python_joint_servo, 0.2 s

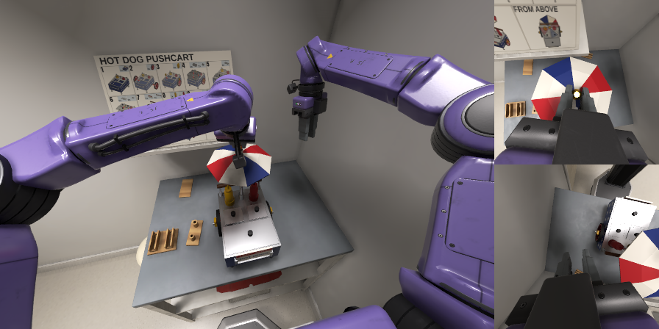R joints 142 28 36 67 92 128 -51, 537 -302 421, -20 -8 -98, -38 92 0, 24. L joints 118 11 90 88 -65 -96 94, 533 -78 426, 56 -15 -81, -26 -97 0, 18. Torso joints 814. Base. Head -12 43. Camera 131 -17 715, 71 -15 -68, -21 -98 0
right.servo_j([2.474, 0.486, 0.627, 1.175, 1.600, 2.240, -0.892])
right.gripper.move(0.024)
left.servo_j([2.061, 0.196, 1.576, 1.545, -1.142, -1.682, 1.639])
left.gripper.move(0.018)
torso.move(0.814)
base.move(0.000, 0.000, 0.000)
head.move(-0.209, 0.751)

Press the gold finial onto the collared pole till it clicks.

left.servo_j([2.058, 0.196, 1.574, 1.547, -1.147, -1.678, 1.640])
left.gripper.move(0.000)
